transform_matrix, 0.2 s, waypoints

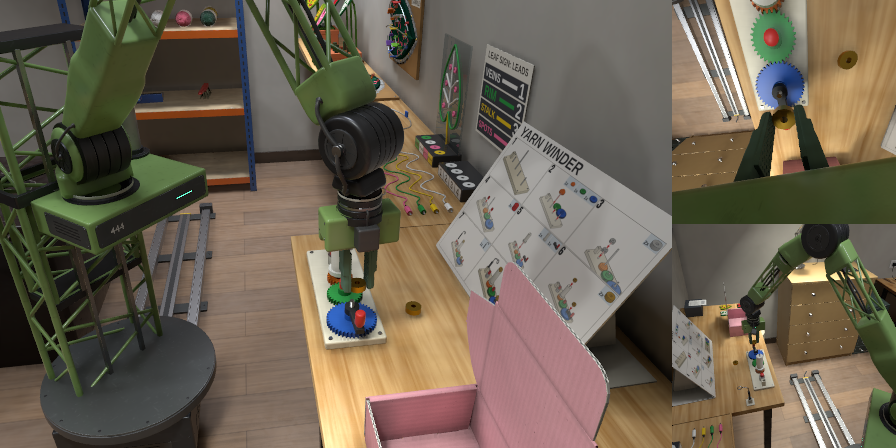R 810 -100 93, 0 0 -100, 68 74 0, 26. Base. Camera 1128 -697 580, -45 75 -48, 86 51 0
matrix: -0.737 0.676 0.000 0.810 0.676 0.737 -0.004 -0.100 -0.003 -0.003 -1.000 0.093; gripper: 0.026
base: 0.000 0.000 0.000

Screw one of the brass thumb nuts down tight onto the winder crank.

matrix: -0.872 0.490 -0.002 0.799 0.490 0.872 0.000 -0.094 0.002 -0.001 -1.000 0.077; gripper: 0.017
